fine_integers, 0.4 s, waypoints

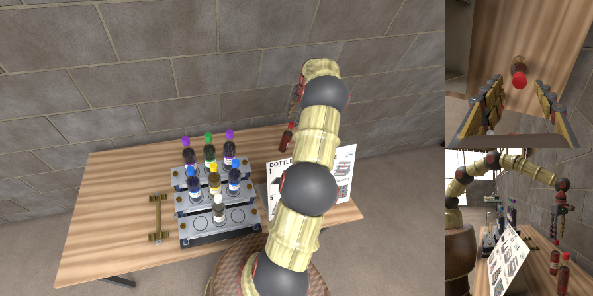R 537 -563 1002, 0 0 -100, 100 -1 0, 54. Base. Camera 44 146 1716, 55 -31 -77, -50 -87 0
53725,-56330,100228,-22325,-22087,-26,5388,0,0,0

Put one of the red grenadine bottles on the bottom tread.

53827,-56439,96162,-22325,-22085,-27,5389,-4,-23,-1
